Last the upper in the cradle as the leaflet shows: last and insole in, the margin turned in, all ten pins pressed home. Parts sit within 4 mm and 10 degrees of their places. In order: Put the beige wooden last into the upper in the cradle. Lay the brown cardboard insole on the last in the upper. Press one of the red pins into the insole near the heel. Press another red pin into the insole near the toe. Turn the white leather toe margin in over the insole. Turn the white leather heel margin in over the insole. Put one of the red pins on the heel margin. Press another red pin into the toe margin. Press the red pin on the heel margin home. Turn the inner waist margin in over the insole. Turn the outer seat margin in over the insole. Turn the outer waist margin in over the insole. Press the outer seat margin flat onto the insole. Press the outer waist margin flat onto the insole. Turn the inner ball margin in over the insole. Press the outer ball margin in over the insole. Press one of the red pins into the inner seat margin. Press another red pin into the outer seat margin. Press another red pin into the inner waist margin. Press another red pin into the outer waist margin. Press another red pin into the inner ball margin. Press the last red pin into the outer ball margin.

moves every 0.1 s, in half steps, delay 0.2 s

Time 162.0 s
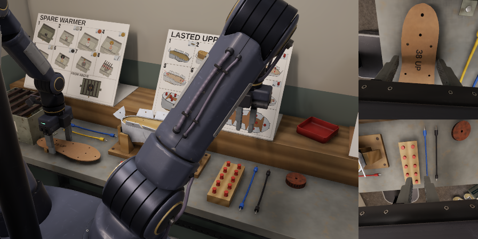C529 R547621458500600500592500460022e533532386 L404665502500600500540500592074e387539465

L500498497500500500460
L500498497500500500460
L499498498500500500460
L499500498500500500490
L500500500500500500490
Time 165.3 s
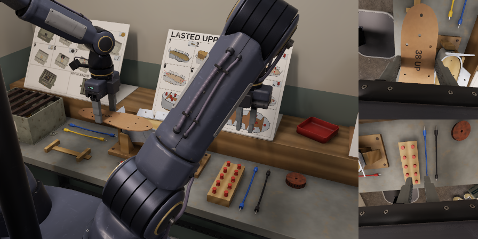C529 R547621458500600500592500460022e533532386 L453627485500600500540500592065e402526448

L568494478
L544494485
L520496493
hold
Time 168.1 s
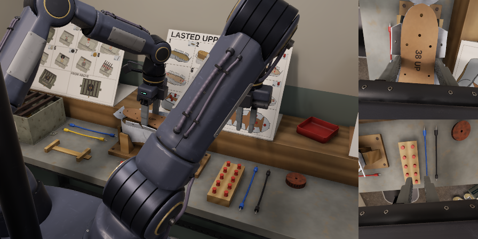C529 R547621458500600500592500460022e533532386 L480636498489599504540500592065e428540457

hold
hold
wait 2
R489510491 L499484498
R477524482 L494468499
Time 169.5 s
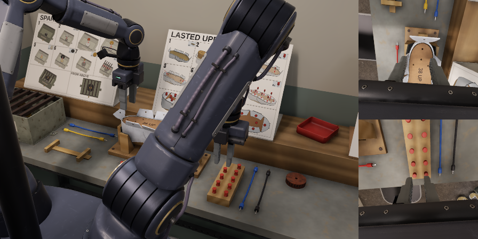C529 R530645445500600500592499460022e534533389 L457625503493600503540500592029e407531455

R495522496 L399490521496500495500
L399490521496500495500
L404488521499500496500
L411490518499500496500
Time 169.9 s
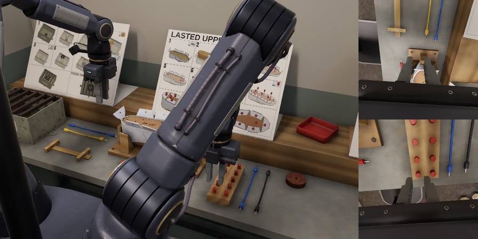C529 R528653442500600500592500460022e534535392 L437623509497600501540500592022e393529452

L431492513
L454494509499500498500
L478496504
L493498500
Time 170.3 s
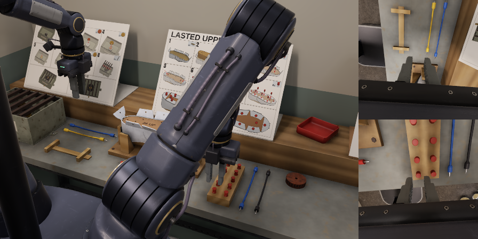C529 R528653442500600500592500460022e534535392 L420621512500600500540500591022e386528450

hold
hold
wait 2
L500500497
L503500498
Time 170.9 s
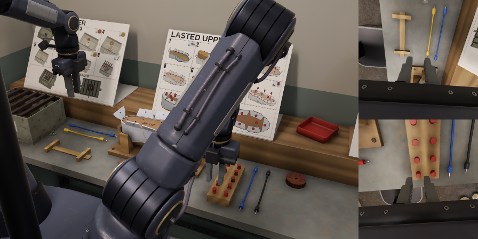C529 R528653443500600500592500460022e534535392 L418621513500600500540500592022e386528450

hold
hold
hold
R499508498
R499516498
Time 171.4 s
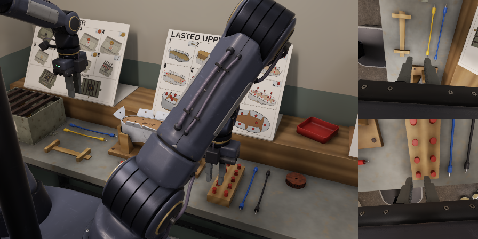C529 R528653443500600500592500460022e534535392 L419621513500600500540500592022e386528450

R500528497 L499498498
R502532499
R500530500
R499522498
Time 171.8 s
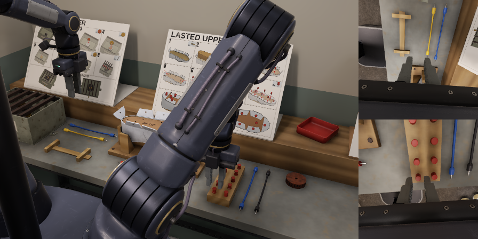C529 R528658442500600500592500460022e536537396 L419621513500600500540500592022e386528450

R499512498
hold
hold
R499498498500500500478
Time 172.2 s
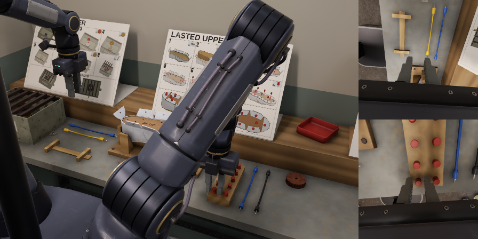C529 R528662443500600500592500460022e536539398 L419621513500600500540500592022e386528450

hold
hold
hold
hold
hold
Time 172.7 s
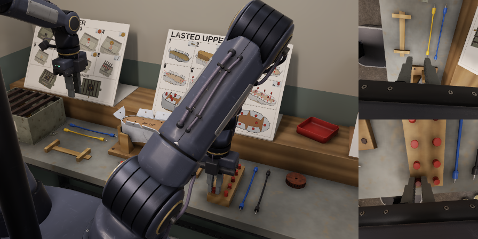C529 R528662443500600500592500460011e536539398 L419621513500600500540500592022e386528450

R500482497
R499460498
R492432506
R482412516
R466406532
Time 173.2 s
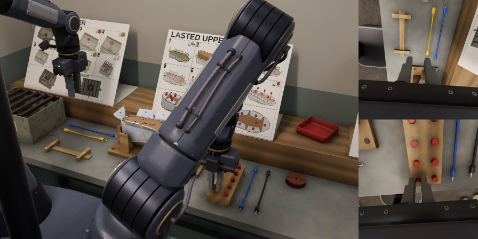C529 R528656443500600500592500460011e534535393 L419621513500600500540500592022e386528450

R453412544
R446418552
R443420554
R438430558
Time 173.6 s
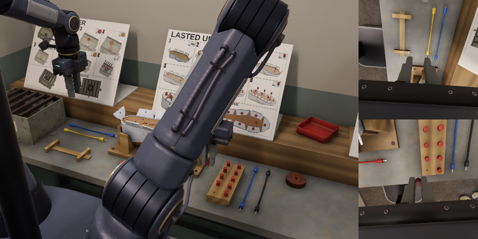C529 R520637450500600500592500460011e528530390 L419621513500600500540500592022e386528450

R433446564
R426466571e483518562
R421484575
R421496575
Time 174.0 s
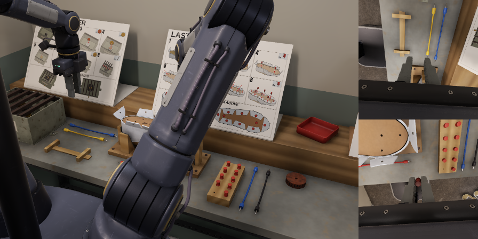C529 R507624464500600500592500460011e524531398 L419621513500600500540500592022e386528450

R421498575
R421500578
R421500578
R421500578
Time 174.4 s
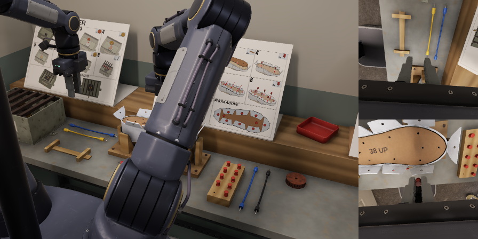C529 R488623483500600499592499460011e516537415 L419621513500600500540500592022e386528450

R423502574
R433518564
R444536553
R468544531 L500498497
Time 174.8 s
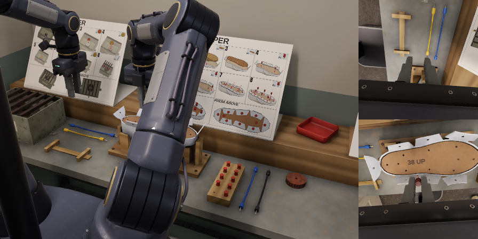C529 R474623497500600499592499460011e503546429 L419621513500600500540500592022e386528450

R489540508
R502522499
hold
hold
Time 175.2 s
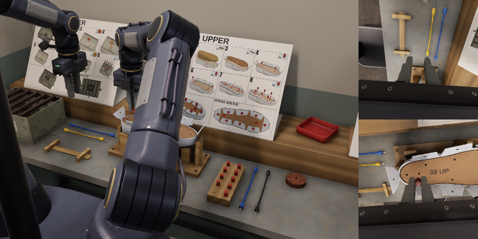C529 R468632503500600499592499460011e499552434 L419621513500600500540500592022e386528450

hold
hold
R502498496
R504498495
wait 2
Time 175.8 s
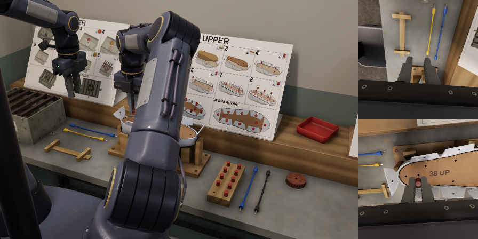C529 R468632503500600500592500460011e500552434 L419621513500600500540500592022e386528450

hold
R500506497
R502514496
R502520496
R500518497501500502500
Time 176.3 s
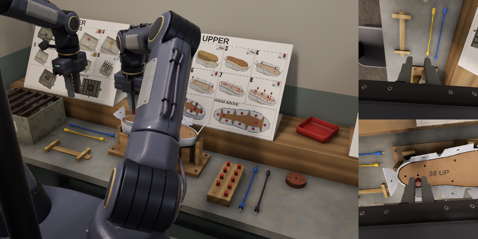C529 R468634503500600500592500460011e500552435 L419621513500600500540500592022e386528450

R500510497
hold
hold
R500500497e506508505
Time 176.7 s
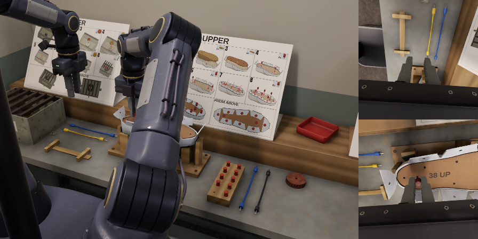C529 R468635503500600501592500460011e500552435 L419621513500600500540500592022e386528450

R500492497
R499492498
hold
R498506497
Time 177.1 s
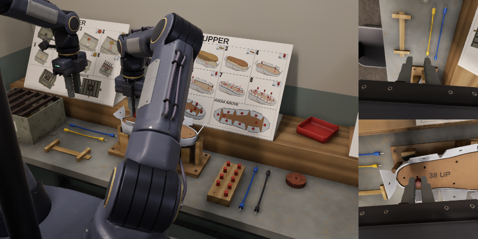C529 R468635503500600500592500460011e501553435 L419622513500600500540500592022e386528450

R500514497
R502512499
hold
hold
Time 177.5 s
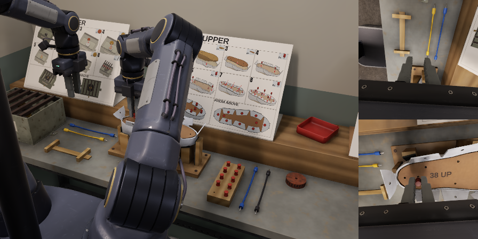C529 R468637503500600500592500460011e501553435 L419621513500600500540500592022e386528450

hold
R500518497
R500536497
R502532496
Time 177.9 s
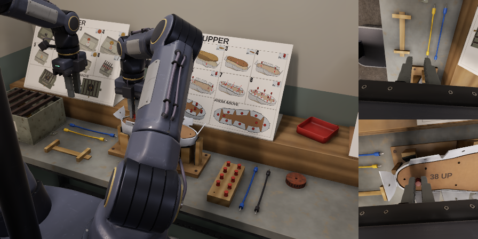C529 R468638503500600500592500460011e501554436 L419621513500600500540500592022e386528450

hold
hold
hold
R502506496
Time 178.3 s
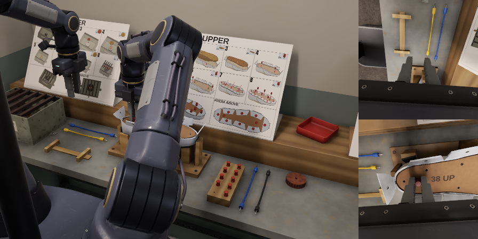C529 R468640503500600501592501460011e501554436 L419621513500600500540500592022e386528451

R502494496
R502492496
R502492496
hold
hold
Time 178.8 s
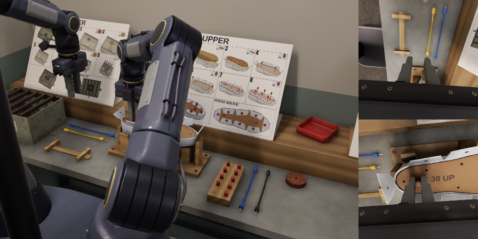C529 R468639503500600500592500460011e501554436 L419621513500600500540500592022e386528450

R500496497500500500511
hold
hold
hold
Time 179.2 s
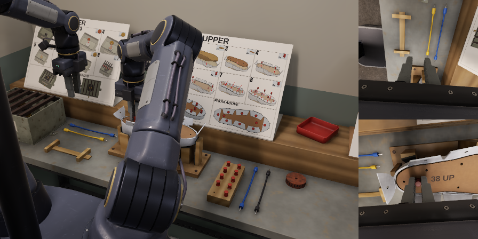C529 R468639503500600500592500460011e501554436 L419621513500600500540500592022e386528450

hold
hold
R500496497
R502482496
R504464495
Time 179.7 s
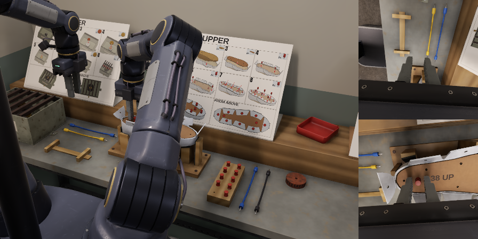C529 R468639503500600500592500460022e501554436 L419621513500600500540500592022e386528450

R517446483
R535440467
R559460445
R574484429
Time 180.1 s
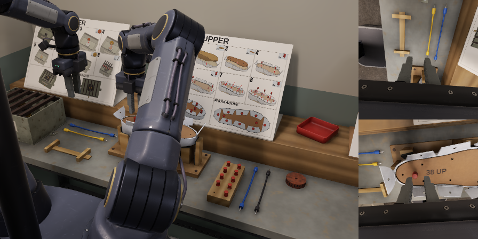C529 R473628498500600500592501460022e504548431 L419621513500600500540500592022e386528450

R584498422
R582498423e561466434
R582498423e557470432
R581498424e547472431
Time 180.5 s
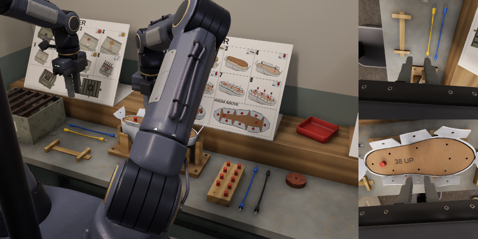C529 R488627484500600501592501460022e516538417 L419621513500600500540500592022e386528450

R584498422e541472428
R583500420e536476427
R581504424
R581512424
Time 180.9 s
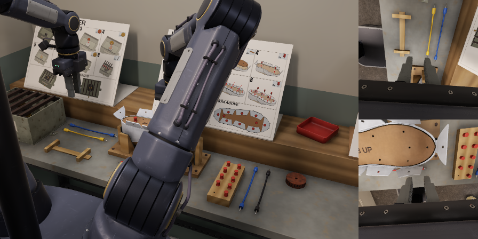C529 R505627468499600501592501460022e525532401 L419621513500600500540500592022e386528450

R577526426
R573542430
R572556433
R567562436
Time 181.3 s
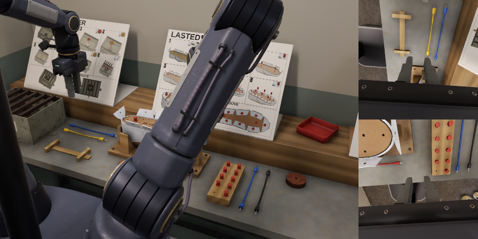C529 R521633453499600500592501460022e529530388 L419621513500600500540500592022e386528450

R559568442
R549568452
R532558469
R514544485
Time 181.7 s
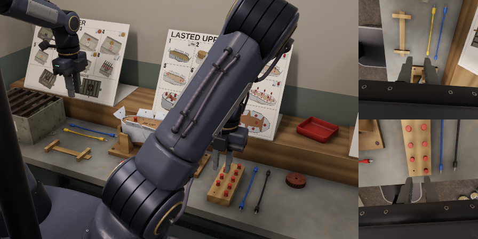C529 R534647441499600500592501460022e534532386 L419621513500600500540500592022e386528450

R502522496
hold
hold
hold
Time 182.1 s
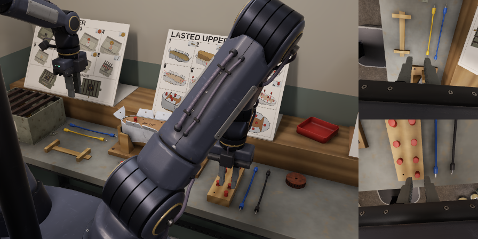C529 R536653439499600500592501460022e537534388 L419621513500600500540500592022e386528450

hold
hold
R497500500
hold
R497500500
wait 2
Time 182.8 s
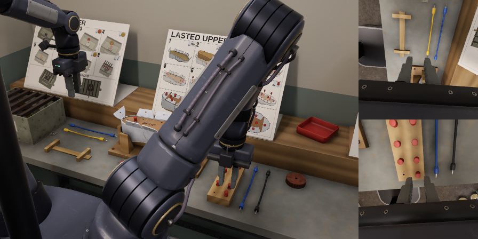C529 R536653439500600500592500460022e536535388 L419621513500600500540500592022e386528450

R499506498
R499516498
R499528498
R500532497
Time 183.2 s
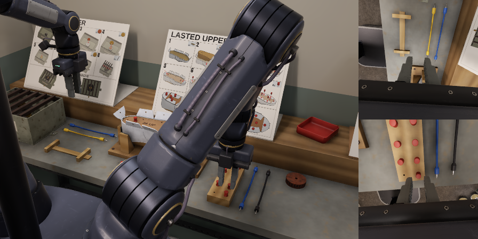C529 R535655439499600500592501460022e537535390 L419621513500600500540500592022e386528450

R499530498
R499522498e511516515
R499510498e508510507
Re502504503
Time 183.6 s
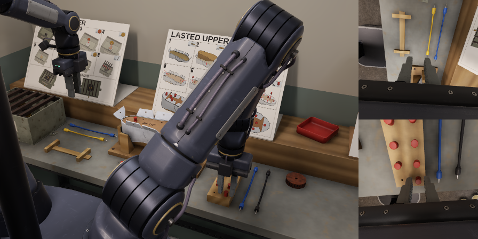C529 R535662439499600500592500460022e539539394 L419621513500600500540500592022e386528450

hold
R499500498500500500478
hold
hold
hold
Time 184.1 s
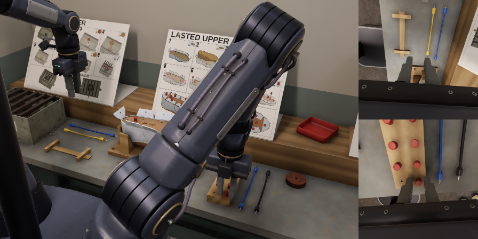C529 R535662439500600500592500460022e539539394 L419621513500600500540500592022e386528450

hold
hold
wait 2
R499482498
R500462500
